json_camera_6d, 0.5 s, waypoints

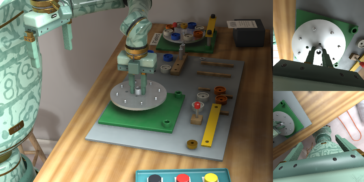R -215 -95 1163, 4 86 51, -57 44 -70, 110. L 5 -4 1407, 3 86 50, 96 11 -25, 24. Base. Camera 794, -4 -86 -51
{"right": {"position": [-0.215, -0.095, 1.163], "rotation": [0.824, 0.262, -0.502, -0.565, 0.437, -0.699], "gripper": 0.110}, "left": {"position": [0.005, -0.004, 1.407], "rotation": [0.268, -0.493, 0.828, 0.963, 0.110, -0.246], "gripper": 0.024}, "base": [0.000, 0.000, 0.000]}

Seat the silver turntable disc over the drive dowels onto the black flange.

{"right": {"position": [-0.215, -0.095, 1.163], "rotation": [0.824, 0.262, -0.502, -0.566, 0.437, -0.700], "gripper": 0.110}, "left": {"position": [0.007, 0.002, 1.410], "rotation": [0.284, -0.499, 0.818, 0.958, 0.107, -0.268], "gripper": 0.015}, "base": [0.000, 0.000, 0.000]}
